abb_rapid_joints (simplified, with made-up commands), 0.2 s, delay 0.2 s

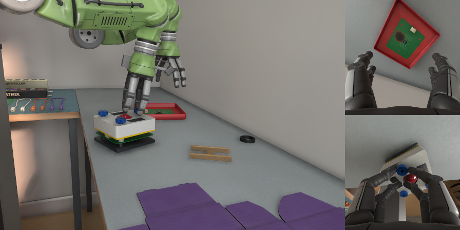R joints -48 6 47 40 136 131 -120, 357 134 93, -18 -11 -98, 51 -86 0, 24, tips 19 -20 146, 18 20 147, -18 9 147, -18 -9 147. L joints 42 -1 21 94 63 -151 -11, 367 453 127, 0 0 -100, -85 53 0, 126, tips 18 73 147, 18 -73 147, -18 -73 147, -18 73 147. Torso joints 776. Base. Camera 632 -545 270, -22 94 -26, 97 24 4
T_ROB_R: MoveAbsJ [-48.2,5.9,46.6,40.2,135.7,131.2,-119.6], v10, fine, tool0;
T_ROB_R: g_MoveTo 24.0;
T_ROB_R: Set_thumb [18.5,-20.4,146.5];
T_ROB_R: Set_index [18.4,19.6,147.0];
T_ROB_R: Set_middle [-18.4,8.8,146.8];
T_ROB_R: Set_ring [-18.4,-8.8,146.7];
T_ROB_L: MoveAbsJ [41.8,-0.9,20.8,94.2,62.6,-150.7,-11.1], v10, fine, tool0;
T_ROB_L: g_MoveTo 126.1;
T_ROB_L: Set_thumb [18.2,73.4,146.6];
T_ROB_L: Set_index [18.4,-72.6,146.9];
T_ROB_L: Set_middle [-18.4,-72.5,146.6];
T_ROB_L: Set_ring [-18.4,72.8,146.9];
Set_torso [776.0];
Set_base [0.0,0.0,0.0];

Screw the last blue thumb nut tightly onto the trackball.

T_ROB_R: MoveAbsJ [-51.2,4.1,53.7,32.3,130.7,126.4,-155.8], v200, fine, tool0;
T_ROB_R: g_MoveTo 5.2;
T_ROB_R: Set_thumb [18.5,-11.1,143.9];
T_ROB_R: Set_index [18.4,5.8,141.8];
T_ROB_R: Set_middle [-18.4,-4.1,141.0];
T_ROB_R: Set_ring [-18.4,4.0,140.9];
T_ROB_L: MoveAbsJ [41.8,-0.8,20.5,94.3,62.7,-150.9,-10.9], v10, fine, tool0;
T_ROB_L: Set_thumb [18.2,73.3,146.6];
T_ROB_L: Set_index [18.4,-72.4,147.1];
T_ROB_L: Set_middle [-18.4,-72.4,146.8];
T_ROB_L: Set_ring [-18.4,72.9,146.9];
Set_base [-0.1,0.0,0.0];
